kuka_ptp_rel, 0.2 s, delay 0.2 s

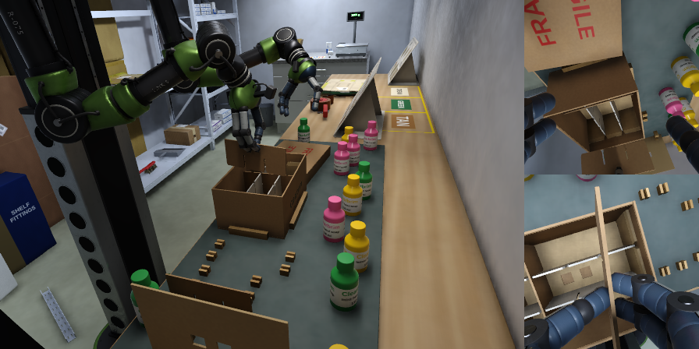R joints -24 -1 117 20 -88 125, 462 -45 218, 17 -18 -97, -20 -97 14, 0, tips 0 -8 143, 12 6 146, -12 6 145. L joints 24 1 108 54 -81 152, 504 231 230, 3 -54 -84, 93 -29 22, 91, tips 0 55 146, 12 -54 146, -12 -54 146. Torso joints 812. Base. Camera 734 -698 496, -33 83 -45, 94 33 -7

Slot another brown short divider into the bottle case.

R: PTP_REL {A1 -0.57, A2 0.28, A3 -0.64, A4 -0.35, A5 0.53, A6 0.55}
L: GRIP(91.4)
